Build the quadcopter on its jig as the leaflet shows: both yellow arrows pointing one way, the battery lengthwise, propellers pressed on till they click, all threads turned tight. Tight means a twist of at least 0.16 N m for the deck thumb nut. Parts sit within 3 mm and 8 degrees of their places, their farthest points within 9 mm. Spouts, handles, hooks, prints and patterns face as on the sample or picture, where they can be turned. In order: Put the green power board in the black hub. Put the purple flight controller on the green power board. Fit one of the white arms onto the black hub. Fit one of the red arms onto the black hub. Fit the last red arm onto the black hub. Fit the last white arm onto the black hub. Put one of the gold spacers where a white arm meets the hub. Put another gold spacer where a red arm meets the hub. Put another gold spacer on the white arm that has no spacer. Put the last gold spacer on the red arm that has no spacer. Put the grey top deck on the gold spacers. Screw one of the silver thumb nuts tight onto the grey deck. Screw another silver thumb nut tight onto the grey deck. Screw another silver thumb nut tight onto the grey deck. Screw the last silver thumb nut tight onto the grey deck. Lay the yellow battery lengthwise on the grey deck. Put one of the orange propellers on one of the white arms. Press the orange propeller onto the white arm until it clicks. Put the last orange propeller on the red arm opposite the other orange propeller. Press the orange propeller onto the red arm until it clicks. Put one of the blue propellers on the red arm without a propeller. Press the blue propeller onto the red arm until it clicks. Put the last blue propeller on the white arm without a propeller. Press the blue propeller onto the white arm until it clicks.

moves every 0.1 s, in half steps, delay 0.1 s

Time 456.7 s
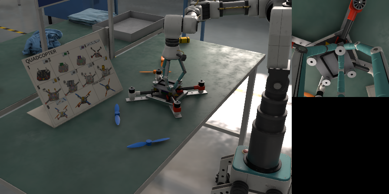C529 R526682603500600500400500505018t500485699i513507699m487510699e567618685

R502498500500648500500m515486493
R504498501500648500500e501514496
R504498501500648500500i481491492m514486493
R504498501500636500500
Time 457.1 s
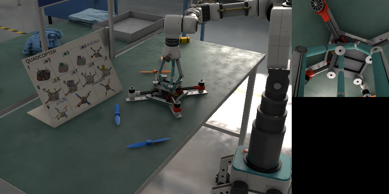C529 R526683603500600500437500578018t500484699i513507699m487510699e567621685

R504498501500614500500
R504498501502580500500
R504498499500544500500
hold
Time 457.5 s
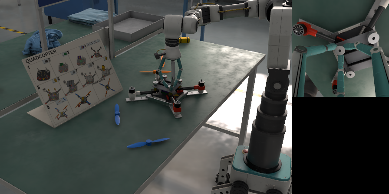C529 R526683603500600500494500600018t500484699i513507699m487509699e567623685

hold
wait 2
R502498500502498500500t500507498i491495497m508494497
R502496500502494500500t500499500i499500500m500500501
R502494498502474500500i501501500m499500500
